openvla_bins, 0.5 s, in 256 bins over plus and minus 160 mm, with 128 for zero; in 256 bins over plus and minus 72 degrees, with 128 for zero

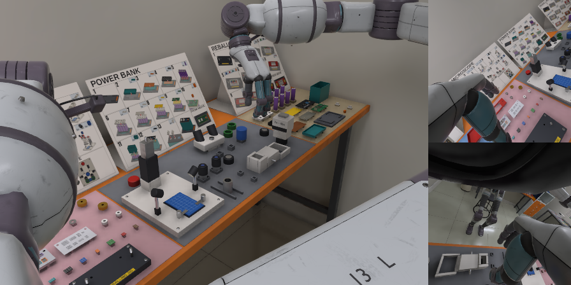R 119 -109 1072, 0 88 47, 35 44 -83, 63, tips 21 16 153, 30 100 155, 6 100 155. L -290 78 681, 2 88 47, 48 40 -78, 119, tips 22 14 152, 30 -130 154, 6 -130 154. Base. Camera 608, -2 -88 -47

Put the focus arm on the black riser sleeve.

169 153 164 127 88 106 135 128 128 128 128 128 128 128 128 128 128 128 128 128 128 128 255 128 128 128 128 128 128 128 128 128 128 128 128
